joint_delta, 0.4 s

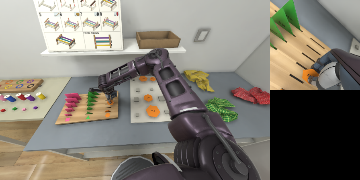R joints 98 25 -119 95 -103 65 -78, 516 -60 62, -30 18 -94, 84 -42 -35, 0, tips 12 31 104, 19 44 105, 6 44 105, -9 35 50, -18 34 46. Torso joints 637. Base. Head -28 47. Camera 122 -39 558, 60 -32 -73, -47 -88 0

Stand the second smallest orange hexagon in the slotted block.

R486474498483472475459499t500503499i500498500m500498499r500500499l500500499 B500500500 E500500
